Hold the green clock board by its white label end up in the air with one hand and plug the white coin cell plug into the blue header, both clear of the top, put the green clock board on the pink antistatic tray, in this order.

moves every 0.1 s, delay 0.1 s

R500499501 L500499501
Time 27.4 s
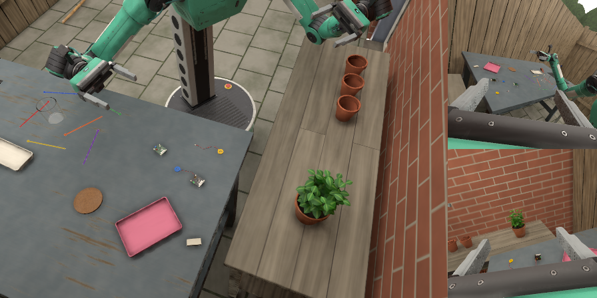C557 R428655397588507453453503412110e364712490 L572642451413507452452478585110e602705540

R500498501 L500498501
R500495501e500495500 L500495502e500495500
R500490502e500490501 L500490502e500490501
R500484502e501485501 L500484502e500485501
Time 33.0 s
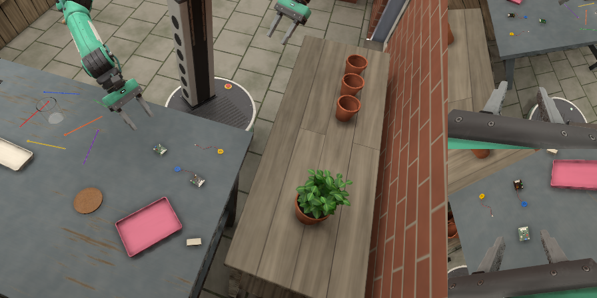C557 R434696401551575458436500423060e364654506 L541666469451571449427500569050e592667578

R500530502
R499516501
hold
R500500501
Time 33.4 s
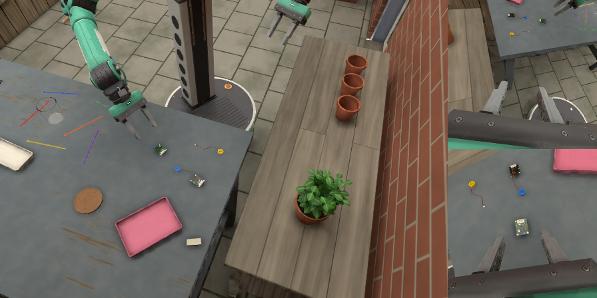C557 R434706401549577458435500424060e367657506 L541666469451571449427500569050e592667578

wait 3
R500498501
L500499502
hold
hold
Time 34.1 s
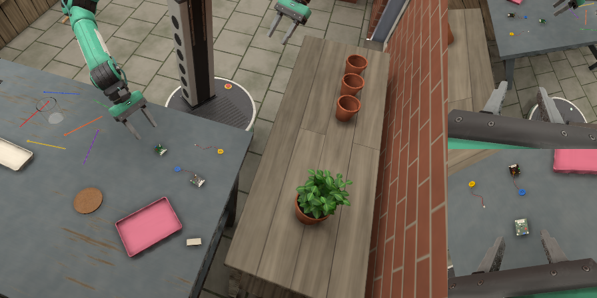C557 R434706401549577459435500424060e367657506 L541665469451571449427500569050e592667578

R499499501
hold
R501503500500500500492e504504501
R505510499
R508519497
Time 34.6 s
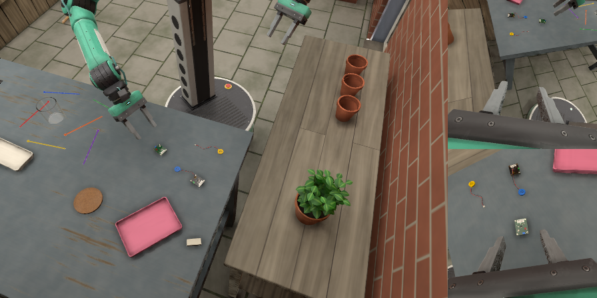C557 R434707401549577459435500424051e367658506 L541665469451571449427500569050e592667578

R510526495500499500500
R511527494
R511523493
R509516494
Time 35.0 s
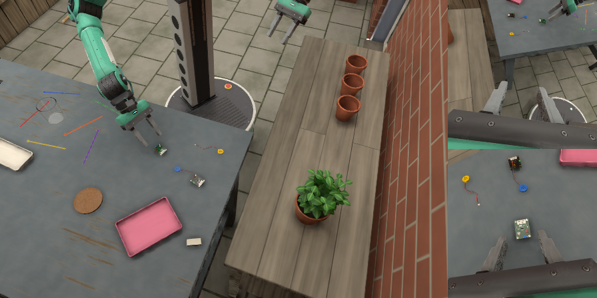C557 R439717398550577459436500423052e372662504 L541665469451571449427500569050e592667578

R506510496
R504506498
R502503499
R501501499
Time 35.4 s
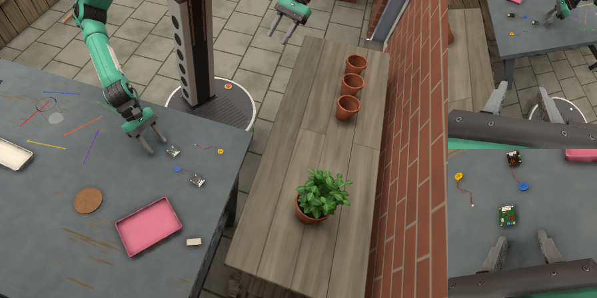C557 R442722396549577459436500423052e375664501 L541665469451571449427500569050e592667578

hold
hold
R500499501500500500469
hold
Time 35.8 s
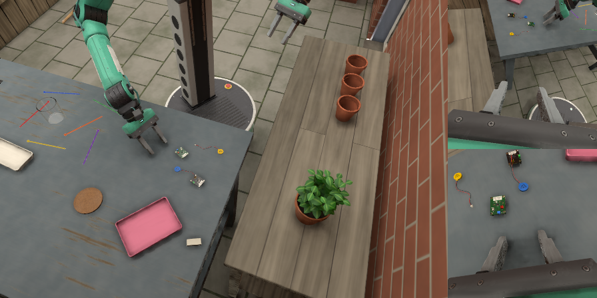C557 R442722396549577459436500423052e376664501 L541665469451571449427500569050e592667578

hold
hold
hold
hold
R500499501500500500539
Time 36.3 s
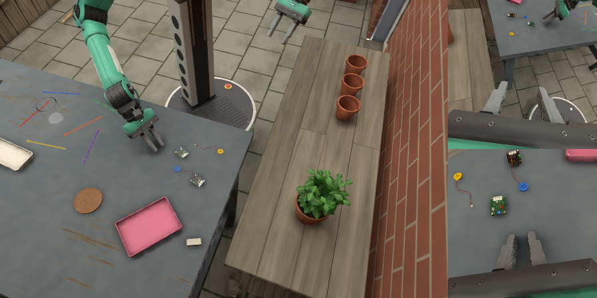C557 R442722396549577459436500423021e376664501 L541665469451571449427500569050e592667578

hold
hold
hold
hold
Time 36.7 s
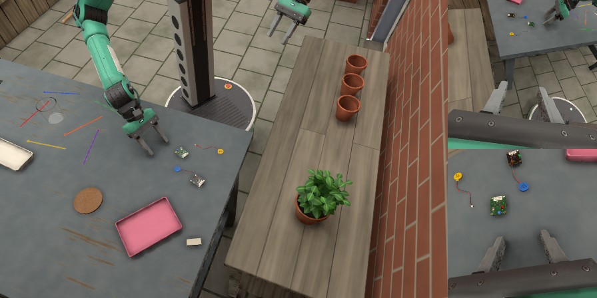C557 R442722396549577459436500423060e376664501 L541665469451571449427500569050e592667578

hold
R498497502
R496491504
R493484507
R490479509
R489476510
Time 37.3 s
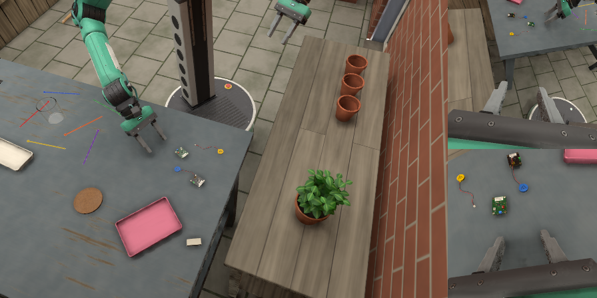C557 R440719397549577459436500423060e374663502 L541665469451571449427500569050e592667578

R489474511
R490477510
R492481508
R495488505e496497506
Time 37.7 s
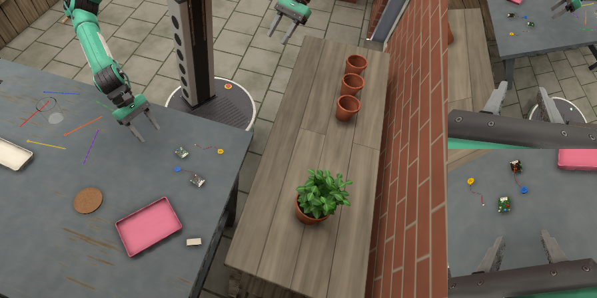C557 R436709401549577459436500423060e368658506 L541665469451571449427500569050e592667578

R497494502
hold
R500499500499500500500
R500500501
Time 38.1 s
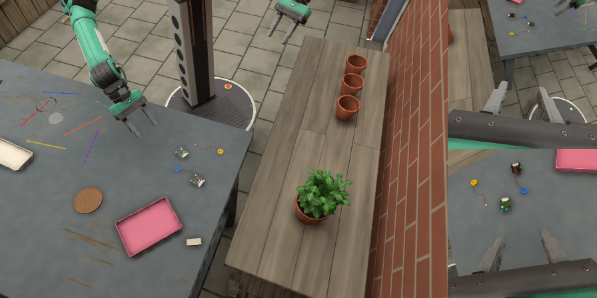C557 R434706402549577459436500423060e367657507 L541665469451571449427500569050e592667578

hold
R504501500500500500492
R511504498
R520507496500501500500
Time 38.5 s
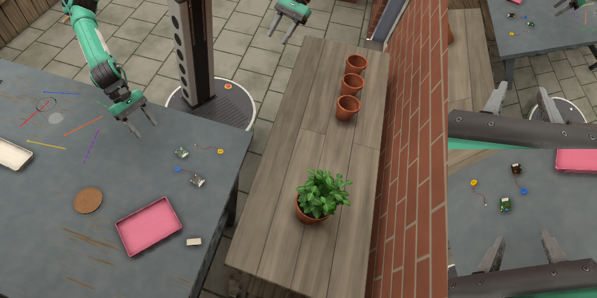C557 R435706402549577459436500423056e367658507 L541665470451571449427500569050e592667578

R528510494500502500500
R533512492500502500500
R534513492500502500500
R532513492
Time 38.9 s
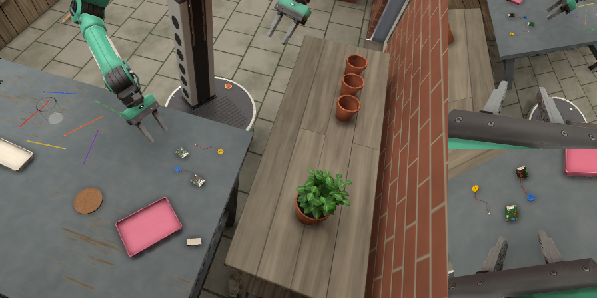C557 R446711399549577458435500424052e374664503 L541665470451571449427500569050e592667578

R528514492500501500500
R521515492
R515516492
R510515493
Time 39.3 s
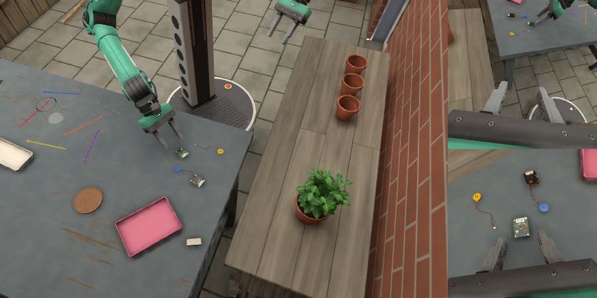C557 R457717396548577457433500425052e384670498 L541665469451571449427500569050e592667578

R506510495 L499500501
R503506497
R502503498
R501502499
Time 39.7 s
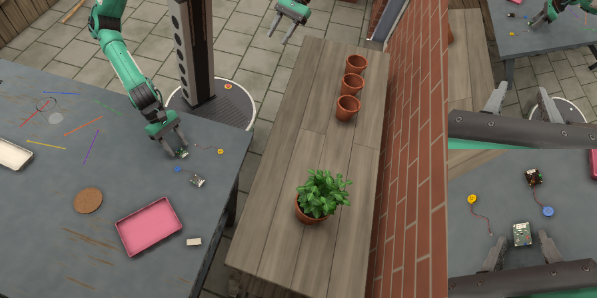C557 R461722393548577457433500425052e388671496 L541666469451571449427500569050e592668578

hold
hold
R500499502500500500469
hold
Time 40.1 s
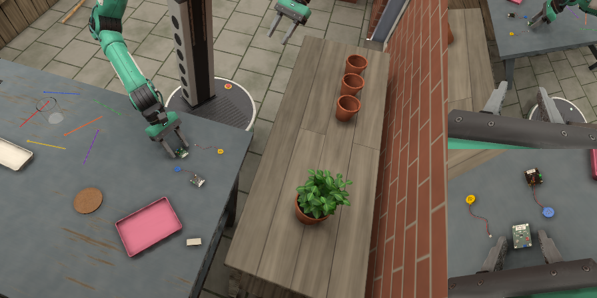C557 R461722392548577457433500425052e388672495 L541666469451571449427500569050e592668578

hold
hold
hold
hold
R500491501
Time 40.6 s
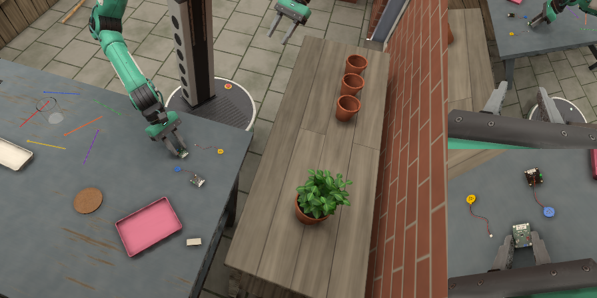C557 R461722393548577457433500425029e388672495 L541666469451571449427500569050e592668578

R500480500e499499500
R500469500
R502463502500499499500
R510463509500494497500
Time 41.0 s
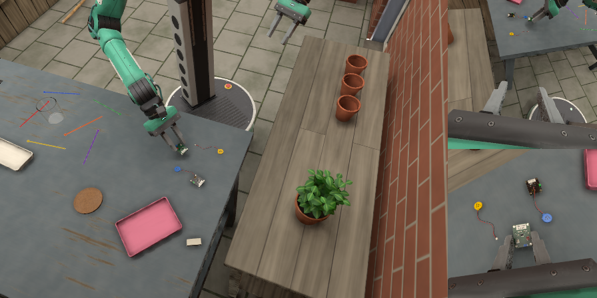C557 R461713392548577457433500425029e388671495 L541666469451571449427500569050e592667578

R519468516500489495500
R525477521500485493500
R528484523500483492500
R529488525500483492500
